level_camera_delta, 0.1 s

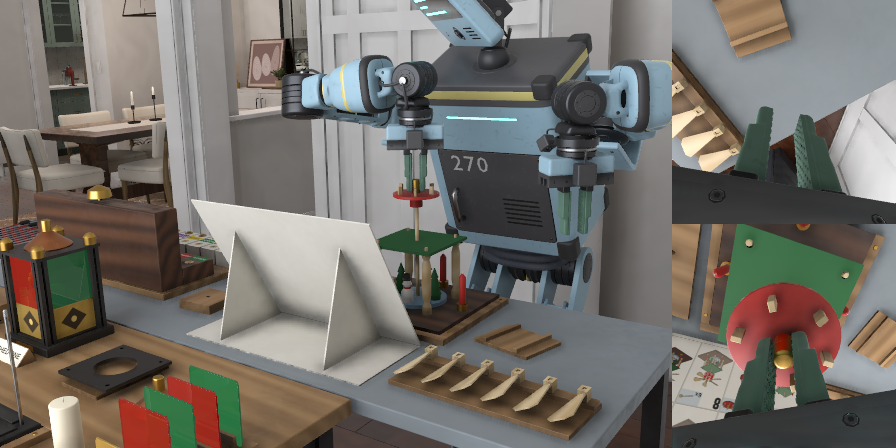R 150 286 1493, 0 100 0, 99 0 -14, 15. L 389 318 1232, 0 100 0, 99 0 11, 20. Base. Camera 551, -1 24 97, 100 4 0

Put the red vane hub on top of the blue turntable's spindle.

R500507500500500500485 B500500500
